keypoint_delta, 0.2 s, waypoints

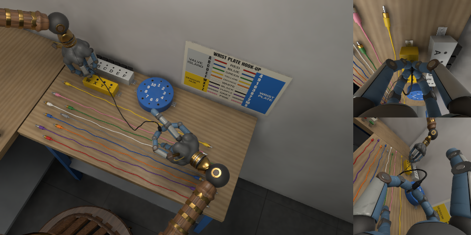R -19 1052 483, -72 18 67, 68 0 73, 7, tips 0 -15 163, 115 0 177, 0 12 161, -124 0 174. L -348 1164 816, 23 97 -11, -34 19 92, 8, tips 0 13 178, 14 0 178, 1 -14 179, -14 1 178. Base. Camera 1243, 4 89 45, 100 -5 0

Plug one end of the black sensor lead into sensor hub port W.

R500500500505500506495500496t500509493i500500500m499488491r494500496 L500509500501499493496502508t500486492i481501488m499523486r522500486 B500500500
